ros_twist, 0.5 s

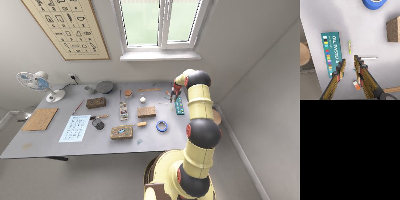R 700 -102 110, 0 0 -100, 10 99 0, 30. Base. Head -3 53. Camera 55 186 992, 60 -3 -80, -5 -100 0

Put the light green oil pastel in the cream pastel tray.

twist: {linear: {x: -0.019, y: 0.001, z: -0.033}, angular: {x: 0.00, y: 0.00, z: 0.00}}
gripper: {position: 0.030}
cmd_vel: {linear: {x: 0.000, y: 0.001}, angular: {z: 0.001}}
head: {pan: 0.00, tilt: 0.00}
